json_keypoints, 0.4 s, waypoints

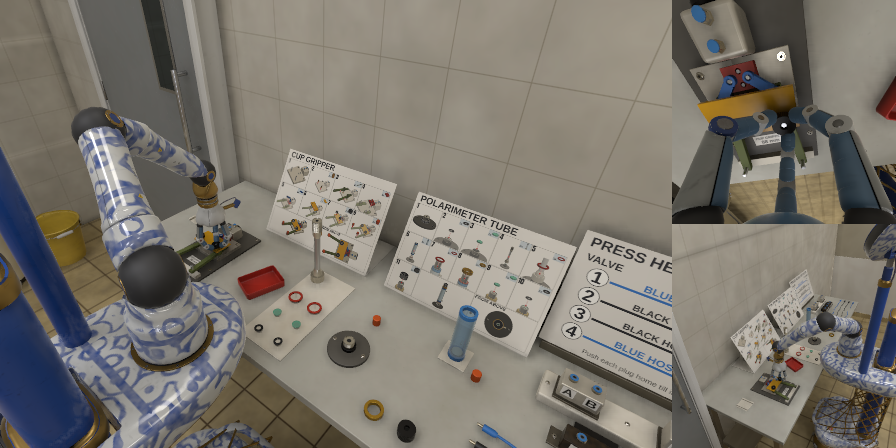R 402 321 861, 1 0 -100, -67 -74 -1, 21, tips 0 -18 145, 17 5 145, -14 14 146. Base. Camera -167 -576 1631, 66 49 -57, 61 -79 2
{"arm": {"points": [401.0, 320.9, 981.3, 415.3, 336.4, 861.4, 388.1, 306.0, 861.1], "thumb": [0.0, -17.9, 145.3], "index": [17.0, 5.3, 145.5], "middle": [-13.6, 14.0, 145.8]}, "base": [0.0, 0.0, 0.000]}

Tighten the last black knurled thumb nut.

{"arm": {"points": [401.2, 320.9, 984.0, 414.2, 340.7, 864.1, 389.3, 302.1, 863.9], "thumb": [0.0, -20.0, 144.7], "index": [19.6, 6.8, 145.2], "middle": [-15.7, 16.5, 145.1]}, "base": [-0.1, -0.1, 0.000]}
